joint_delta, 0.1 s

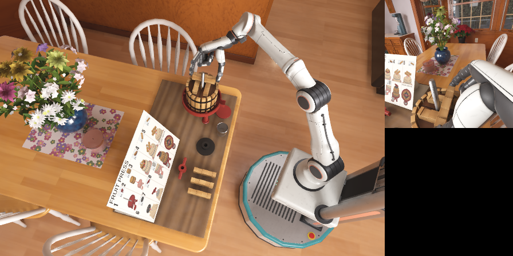R joints 29 35 57 26 99 -67, 724 -100 1026, -10 64 -76, 96 25 8, 71, tips 21 4 177, 21 130 178, 9 63 89, -14 61 79, -31 59 72. Torso joints 318. Base. Camera 429 574 2086, 19 -35 -92, -88 -47 0

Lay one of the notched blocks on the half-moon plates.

R493521458464525527485t500515501i501484501m500499500r500500500l501499501 B500500500
